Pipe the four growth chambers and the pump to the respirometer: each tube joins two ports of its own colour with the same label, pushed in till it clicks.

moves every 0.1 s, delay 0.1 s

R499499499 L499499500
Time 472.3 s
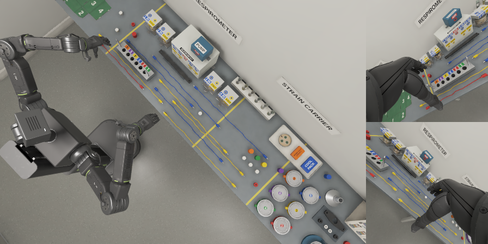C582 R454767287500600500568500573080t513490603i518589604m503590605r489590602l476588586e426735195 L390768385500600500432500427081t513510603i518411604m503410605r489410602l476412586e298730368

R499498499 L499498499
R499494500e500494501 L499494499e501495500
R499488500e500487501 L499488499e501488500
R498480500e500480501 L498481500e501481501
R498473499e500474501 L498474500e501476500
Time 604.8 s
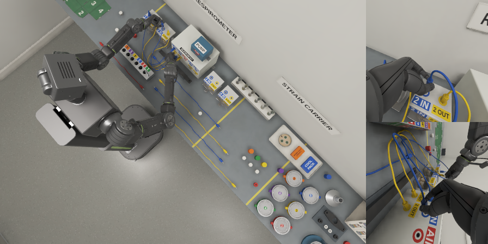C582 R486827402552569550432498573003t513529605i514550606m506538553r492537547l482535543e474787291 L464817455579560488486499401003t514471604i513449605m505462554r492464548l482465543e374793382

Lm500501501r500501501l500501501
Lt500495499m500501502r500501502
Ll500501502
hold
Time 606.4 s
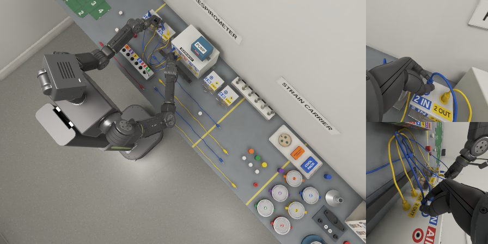C582 R486827403552569551431498572003t513529605i514550606m506538553r492537547l482535543e475786292 L464818455577563487487497401004t513473605i513450605m505463555r492465550l482466545e375792383

R506499504 L500507499499500503500
R504499503t502513495 L500505499
R502499502 L499503499
L499502499
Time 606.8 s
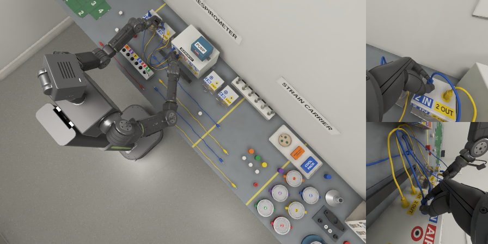C582 R489828405551568553430498571003t513529604i514550606m506538553r492537547l482535543e476784294 L465821455573567486487494401004t513473605i513450605m505463555r492465549l482466545e377792384

hold
hold
hold
R502499501499499501500t501516494i502484493 L500502499499500501500t500493498i501507498m500500501
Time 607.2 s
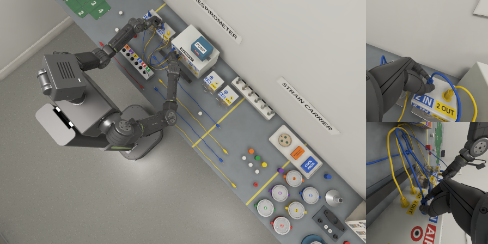C582 R489828405551568553430498571002t514529604i514550606m506538553r492537547l482535543e476784294 L464822455573567486487494401004t513473605i513450605m505463555r492465549l482466545e377792384

R504498503498499503500t502524489i504475488r500499501 L500505499t501488496i502512496
R506498504t503529486i506471485 L500507499t501486495i502513495m500500499r500499499l501499499
R507498505i506472485r499500500 L499508499499499501500t501484494i503516494m500500498r500499498l501499498
R508499505502500504500 L499509498499496501500t501481493i503518493
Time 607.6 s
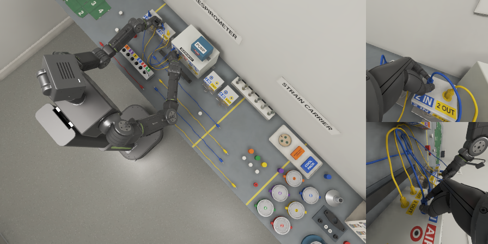C582 R489827406549570552429497570001t515529604i513550606m506538553r492536548l482535543e477782296 L464822456573567486487493401003t514472604i513451605m505463556r492465549l482466545e377791384

R508499505505500506500t501528486i506471485 L499510498499492501500t501478491i503521490m500499498e504503493
R508500503510500510500 L500510497499487501500t501476490i503523489l500500499e505505488
R509500502512500511500 L501509497499483501500t501473488i503525487r500500499e507506485
R509500502511501509500 L501508497500486501500t502472487i505527486e506506487
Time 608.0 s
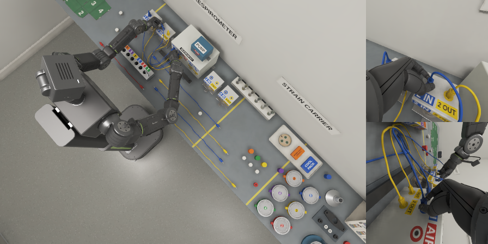C582 R490827407545571555429491570001t517530604i513549606m506538553r491536547l482535543e478781297 L464824455574567490494492400003t515472604i514451605m505462553r492464548l482465543e378792382

R507500502t498528486 L501507498
R504500501 L501504498i505527486
R501501499t497521491i504477490 L501501498i505526486e498500501
R500501498t499507498i501492498 L502499498t500480491i503519491m500500502r500500501l500500501e496499504
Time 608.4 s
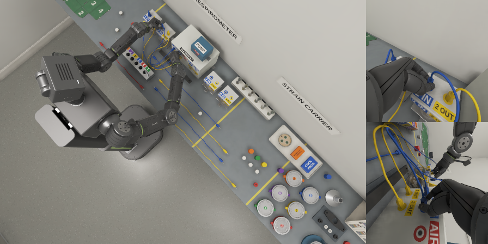C582 R491827407539569561430479568001t517530604i513550606m506538553r491536547l482535543e478782295 L464824455574567499505493400003t515472604i514451605m505462553r492464547l482465543e379793380

R499501497t500499500i500501500 L501498499t498494498i500504498m500501506r500501505l500501503e495498506
L501498499t498505500i499493500m500501507l501502506e496498505
Rt500498500i500501500 Lt498506500i497492500m500500505r500501506l500501504
Rt500498500i500501500 Lt498507500i498492500m500500504r500501504
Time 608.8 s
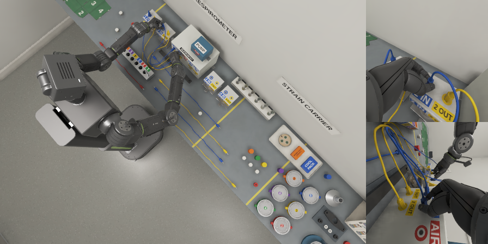C582 R491828407539569561430479569004t517529604i513553606m506538553r491536547l482535543e478782294 L465823455574568499506492400005t514473604i514449605m506463558r492465551l482467546e378793381

Rt500494500i500505499m500500501r500499501l500500501 Lt499504500i499497500l500500501
Rt498495500m500501503r500499504l500500502 Lt500501500r500500502l500500501
Rt497496500m500500504l501498504 Ll500500501
Rt496498501i499501500m500498507l500499503 Ll500500501
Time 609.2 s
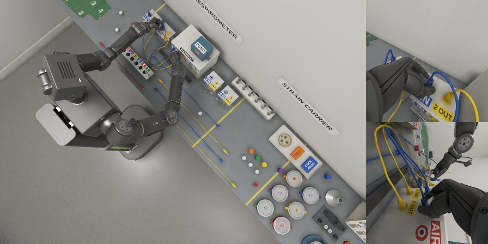C582 R491828406539568561431479569010t517524604i513556606m506538554r491535549l481535544e478783294 L464823455574568499506492400014t512479604i513443605m506463562r492466555l482467548e377793381

Rt497499500i499499500m500498506r501498503 Ll501500501
Rr501498503l500500501
R496499497i500499500l501500501 L500497499501501501500
R492499494502502500500r500500502l501499503 L500493499503503503500
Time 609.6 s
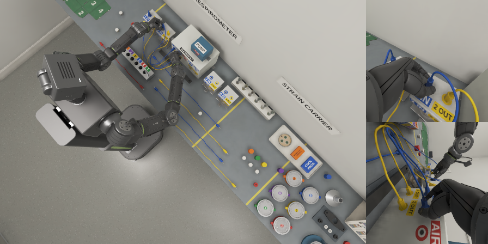C582 R491828406539569561431479569012t513522604i512557605m506536561r492533553l481534547e478783294 L464823455574568499506492400013t513478604i513443605m506463562r492466556l482467550e377793381

R488499492503503501500m500500501 L500489499505505505500
R486499490504504501500 L500486499506506506500
R488498492 L500488499506505505500
L499492500
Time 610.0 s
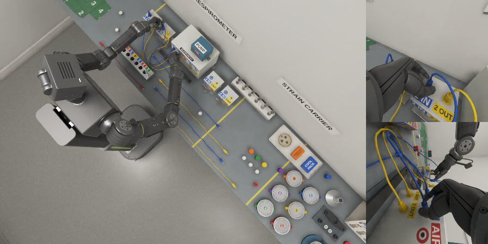C582 R488828405541567562432477570012t513522604i513557606m506536562r492533555l482533550e477784291 L465821455571571499502496400013t513478604i513443605m506463562r492466556l483467550e377792382

L500496500502502502500
R498499498501500500500i500499500 Lt500501500i500499500r499500499
Rt500504500i501494500 Lt500496500i500503500
hold
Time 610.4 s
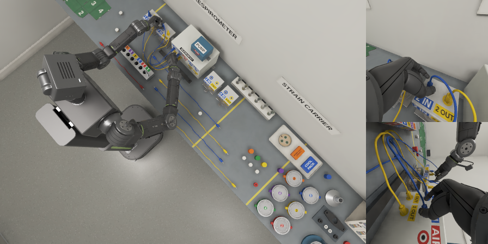C582 R486828404541567562433475570011t513522604i513557606m506536562r492533555l482533550e476786289 L465820456568573499499500400013t513479604i513443605m506463562r492466556l483467550e376792383

Ri501494500
Rt500503500i500494500 Lt500497500i500504500
Rt500503500i500494500 Lt500497500
Rt500503500i501494499 L499499499i500504500
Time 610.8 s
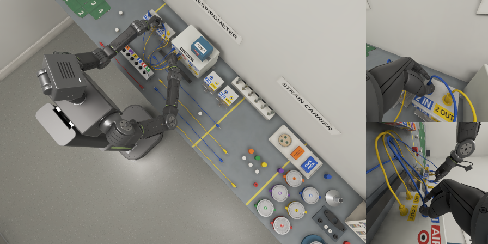C582 R486828403541566563433475570004t513526604i514550606m506536562r492533555l482533550e476786289 L465819456568573499499500400007t513474604i513446605m506463562r491466555l482467550e376792383

Rt500503500i501494499 Lt500497500i501504500
Rt499504501i500498500 Lt500497500i501504500
Rt500501499i500498499 Lt500497500i501504500
Rt500506498i501494498m500500498r500501499l500500499 Lt500497500i500504500
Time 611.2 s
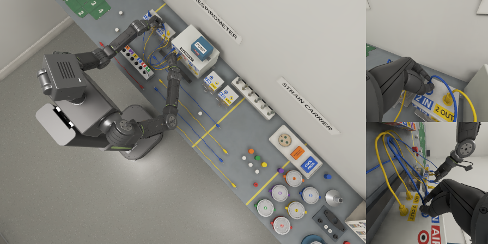C582 R486828403541566563433475570000t513529605i514545606m506536562r492533555l482533550e476786289 L465819456568573499499500400001t513471604i514452605m506463562r491466555l482467550e376792383

Rt500507498i501492498m500500497r500500498l500500498 Lt500496500i500504500
Ri501492498r500500497 Lt500498499i500503499
Rm500500497l500500498 Lt500492498i501508497m500500498r500500498l500500499
Rr500500498l500500498 Lt501490497i502510496m500500497l500500498
